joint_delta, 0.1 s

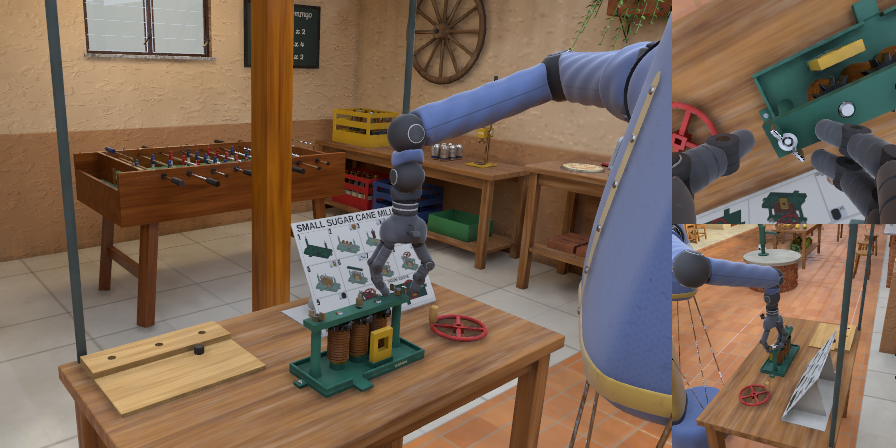R joints 98 75 -118 121 -72 -9 101, 547 -502 169, 1 0 -100, 85 53 0, 54, tips 0 -39 177, 15 38 178, -15 37 178. Torso joints 853. Base. Camera 220 802 685, 34 -90 -27, -93 -36 3

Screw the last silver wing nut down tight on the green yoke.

R505499490498506498257501t500500500i500500500m500501500 T502 B500500500
